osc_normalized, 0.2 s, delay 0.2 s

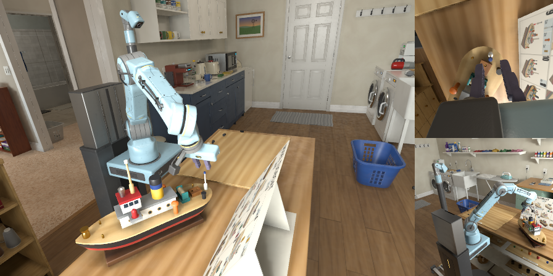R 525 -259 1025, 0 40 -92, 100 1 0, 25. Base. Camera 840 -836 1390, -40 83 -39, 91 41 -6

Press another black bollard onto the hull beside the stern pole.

[-0.099, 0.264, 0.068, -0.155, -0.005, 0.025, 0.30, 0.000, 0.000, 0.000]
